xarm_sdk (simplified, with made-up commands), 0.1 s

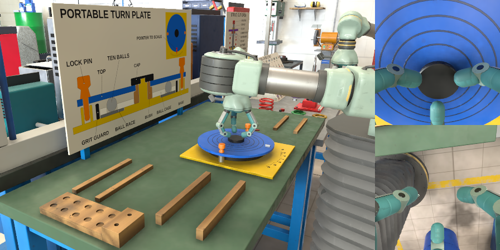R 343 -320 170, 0 0 -100, -38 -92 0, 54, tips 0 -35 147, 30 17 147, -30 17 147. L 480 167 59, -1 0 -100, 70 -72 0, 41, tips 0 29 132, 24 -14 132, -24 -14 132. Base. Camera -113 993 424, 67 -68 -31, -71 -70 1
right.set_servo_cartesian([343.1, -319.5, 169.7, 179.9, 0.1, -22.4])
right.set_gripper_position(323)
right.move_thumb(0.0, -35.3, 146.9)
right.move_index(30.4, 17.4, 146.8)
right.move_middle(-29.9, 17.3, 146.5)
left.set_servo_cartesian([479.8, 166.7, 59.4, -179.7, 0.2, 44.3])
left.set_gripper_position(244)
left.move_thumb(0.0, 29.3, 132.4)
left.move_index(24.2, -14.0, 131.9)
left.move_middle(-24.2, -13.9, 131.8)
base.move(0.0, 0.0, 0.0)

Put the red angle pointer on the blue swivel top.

right.set_servo_cartesian([342.0, -319.4, 170.2, 180.0, 0.0, -22.4])
right.move_thumb(0.0, -35.4, 147.2)
right.move_index(30.8, 16.7, 147.2)
right.move_middle(-30.1, 17.5, 146.6)
left.set_servo_cartesian([487.0, 147.3, 85.2, -179.7, 0.2, 40.3])
left.set_gripper_position(166)
left.move_thumb(0.0, 22.3, 131.4)
left.move_index(17.2, -10.0, 130.9)
left.move_middle(-17.2, -9.9, 130.9)
